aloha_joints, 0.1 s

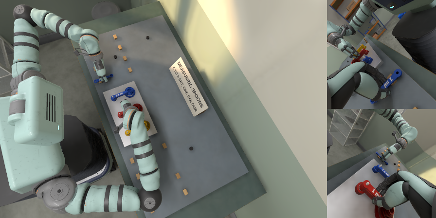R joints 100 54 -54 117 -106 77 155, 483 3 62, 0 2 -100, 4 100 2, 12, tips 13 27 105, 18 51 106, 3 51 105. L joints 59 100 -30 128 -73 69 111, 437 228 26, 0 0 -100, 1 100 0, 15, tips 12 -26 105, 18 -53 106, 3 -54 105. Torso joints 51. Base. Camera 478 -265 898, 19 24 -95, 90 -42 8
[1.031, 1.753, -0.519, 2.243, -1.271, 1.212, 1.944, 0.18, 0.012, -0.026, 0.105, 0.018, -0.053, 0.106, 0.003, -0.054, 0.105, 1.742, 0.951, -0.948, 2.038, -1.850, 1.342, 2.702, 0.15, 0.013, 0.027, 0.105, 0.018, 0.051, 0.106, 0.003, 0.051, 0.105, 0.051, 0.000, 0.000, 0.000]

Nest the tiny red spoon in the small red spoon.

[1.031, 1.753, -0.519, 2.243, -1.271, 1.212, 1.944, 0.00, 0.012, -0.031, 0.105, 0.018, -0.047, 0.106, 0.003, -0.049, 0.105, 1.742, 0.951, -0.948, 2.039, -1.850, 1.342, 2.702, 0.18, 0.013, 0.025, 0.105, 0.018, 0.053, 0.106, 0.003, 0.054, 0.105, 0.051, 0.000, 0.000, 0.000]
